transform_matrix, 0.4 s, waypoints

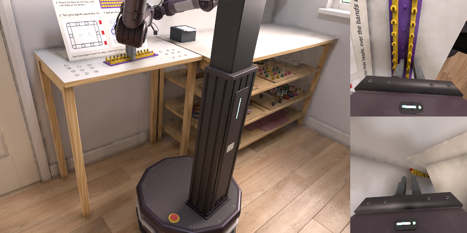R 685 -137 851, 53 63 -57, -77 64 0, 14. L 410 36 819, 0 1 -100, -100 0 0, 24. Base. Camera -566 760 1216, 58 -63 -51, -71 -70 7
right matrix: -0.361 -0.770 0.527 0.685 -0.436 0.639 0.634 -0.137 -0.824 -0.001 -0.566 0.851; gripper: 0.014
left matrix: -0.001 -1.000 -0.002 0.410 -1.000 0.001 0.008 0.036 -0.008 0.002 -1.000 0.819; gripper: 0.024
base: 0.000 0.000 0.000

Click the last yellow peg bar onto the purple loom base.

right matrix: -0.361 -0.770 0.527 0.689 -0.437 0.639 0.634 -0.125 -0.824 -0.001 -0.566 0.845
left matrix: -0.003 -1.000 -0.005 0.413 -1.000 0.003 0.005 0.039 -0.005 0.005 -1.000 0.839; gripper: 0.014
